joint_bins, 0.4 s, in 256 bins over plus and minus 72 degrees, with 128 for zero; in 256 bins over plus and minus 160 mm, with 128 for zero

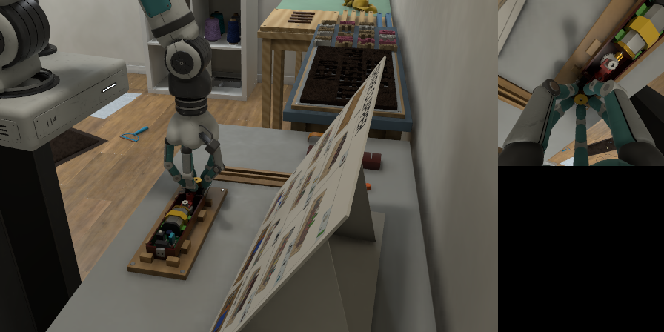R joints -9 18 138 0 24 -163, 400 57 855, 0 0 -100, -99 13 0, 26, tips 0 -21 147, 20 -7 147, 13 17 147, -12 17 147, -20 -6 146. Torso joints 670. Base. Camera 788 -694 1364, -30 82 -50, 94 34 0

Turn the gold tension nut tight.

128 128 128 128 127 128 38 128 130 128 127 129 128 126 127 129 129 126 128 130 129 128 128 128 128 128
